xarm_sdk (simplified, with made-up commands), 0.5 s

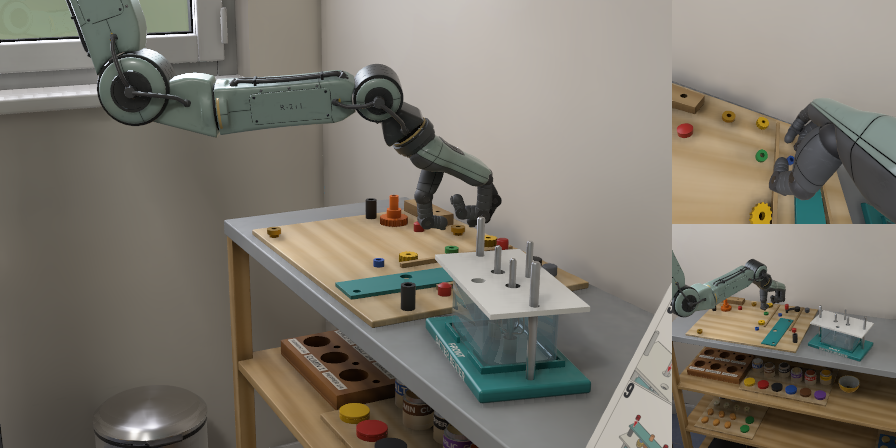R 643 -137 55, 6 8 -100, 97 -22 4, 16, tips 22 31 129, 23 81 130, 8 53 89, -14 48 80. Camera 3 -1412 477, 31 91 -28, 94 -33 -1
arm.set_servo_cartesian([643.3, -136.9, 55.2, 177.6, -5.0, 77.3])
arm.set_gripper_position(121)
arm.move_thumb(21.9, 31.3, 128.7)
arm.move_index(23.0, 80.9, 130.3)
arm.move_middle(8.2, 52.7, 89.5)
arm.move_ring(-13.6, 48.1, 79.5)

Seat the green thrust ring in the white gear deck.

arm.set_servo_cartesian([648.8, -114.7, 38.6, 177.0, -5.8, 78.2])
arm.set_gripper_position(124)
arm.move_thumb(22.0, 31.5, 128.4)
arm.move_index(22.6, 80.7, 130.2)
arm.move_middle(8.2, 52.6, 89.1)
arm.move_ring(-13.6, 48.1, 79.6)
